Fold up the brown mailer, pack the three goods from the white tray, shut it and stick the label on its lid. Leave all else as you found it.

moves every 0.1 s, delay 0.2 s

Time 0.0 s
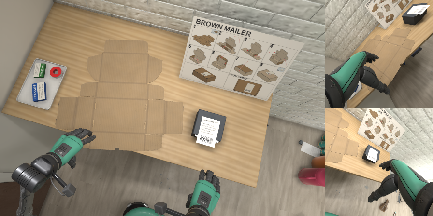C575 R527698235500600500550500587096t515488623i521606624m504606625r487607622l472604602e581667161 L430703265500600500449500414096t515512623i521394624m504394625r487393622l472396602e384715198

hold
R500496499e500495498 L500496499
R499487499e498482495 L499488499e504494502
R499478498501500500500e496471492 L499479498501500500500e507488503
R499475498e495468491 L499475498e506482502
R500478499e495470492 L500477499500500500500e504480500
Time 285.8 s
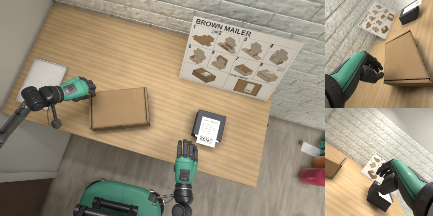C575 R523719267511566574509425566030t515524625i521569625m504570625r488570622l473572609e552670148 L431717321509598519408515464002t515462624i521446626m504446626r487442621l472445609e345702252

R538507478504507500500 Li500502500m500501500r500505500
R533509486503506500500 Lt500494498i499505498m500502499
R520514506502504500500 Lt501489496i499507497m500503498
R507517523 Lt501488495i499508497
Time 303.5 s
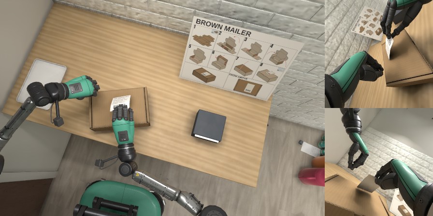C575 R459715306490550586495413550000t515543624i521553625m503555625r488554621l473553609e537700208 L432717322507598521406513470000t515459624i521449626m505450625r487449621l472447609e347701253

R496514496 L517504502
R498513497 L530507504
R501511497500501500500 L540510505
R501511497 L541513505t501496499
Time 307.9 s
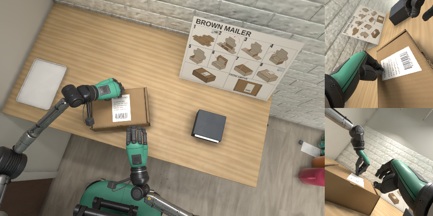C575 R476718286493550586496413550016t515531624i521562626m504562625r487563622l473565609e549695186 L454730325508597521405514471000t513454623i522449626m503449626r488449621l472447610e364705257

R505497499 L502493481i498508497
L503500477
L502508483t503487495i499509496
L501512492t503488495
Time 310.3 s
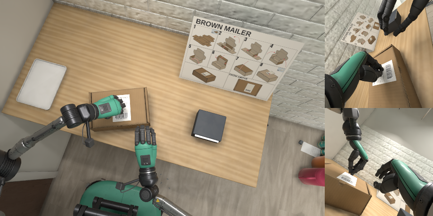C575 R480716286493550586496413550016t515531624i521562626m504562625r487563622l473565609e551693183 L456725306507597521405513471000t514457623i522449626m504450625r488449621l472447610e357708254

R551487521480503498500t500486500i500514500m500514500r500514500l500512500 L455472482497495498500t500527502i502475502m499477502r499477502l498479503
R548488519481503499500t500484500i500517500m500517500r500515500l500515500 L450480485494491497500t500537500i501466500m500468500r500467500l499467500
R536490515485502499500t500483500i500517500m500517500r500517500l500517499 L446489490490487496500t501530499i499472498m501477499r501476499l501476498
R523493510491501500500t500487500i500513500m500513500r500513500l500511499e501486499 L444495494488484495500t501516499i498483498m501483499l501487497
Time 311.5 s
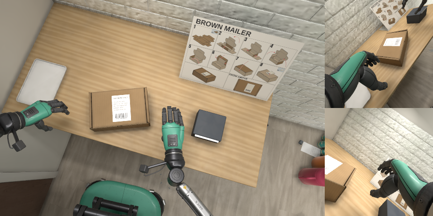C575 R505712295498576565498435576070t515504625i521589626m504589626r487589622l473591609e555679176 L401713295518598495432509427071t515496624i521411625m504411625r487411622l473410609e313694228

hold
hold
hold
hold
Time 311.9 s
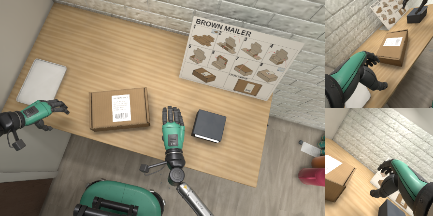C575 R505712296498576565498435576070t515504625i521589626m504589626r487589622l473590609e555679176 L401713295518598495432509427071t515496624i521411625m504411625r487411622l473410609e314694228

hold
hold
hold
hold
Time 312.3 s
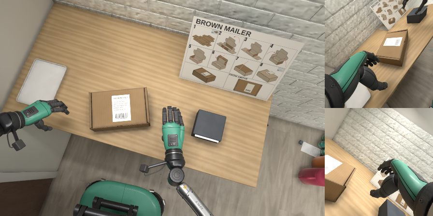C575 R505712296498576565498435576070t515504625i521589626m504589626r487589622l473590609e555679176 L401714295518598495432509427071t515496624i521411625m504411625r487411622l473410609e314694228

hold
hold
hold
hold
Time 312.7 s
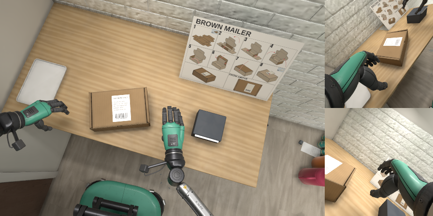C575 R505712296498576565498435576070t515504625i521589626m504589626r487589622l473590609e555679176 L401713295518598495432509427071t515496624i521411625m504411625r487411622l473410609e314694228

done
